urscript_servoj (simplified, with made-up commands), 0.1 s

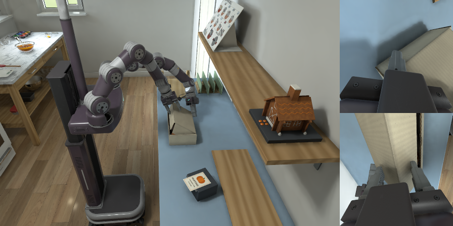R joints -34 37 10 103 132 -17 -9, 472 36 157, 37 -1 -93, -93 2 -37, 60. L joints 3 73 3 60 -128 -50 105, 615 82 74, 13 -60 -79, -59 -68 43, 0. Torso joints 813. Base. Camera 346 -1178 997, 6 81 -58, 100 -8 0
right: servoj([-0.6014, 0.6473, 0.1783, 1.8064, 2.3034, -0.2916, -0.1644])
right: rq_move(91)
left: servoj([0.0517, 1.2787, 0.0584, 1.0482, -2.2282, -0.8778, 1.8405])
left: rq_move(255)
set_torso([0.813])
set_base([0.000, 0.000, 0.0000])

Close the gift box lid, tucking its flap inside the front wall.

right: servoj([-0.6020, 0.6456, 0.1927, 1.7964, 2.2673, -0.2900, -0.1291])
right: rq_move(99)
left: servoj([0.0522, 1.2787, 0.0601, 1.0500, -2.2259, -0.8781, 1.8385])
set_base([0.000, 0.000, -0.0003])
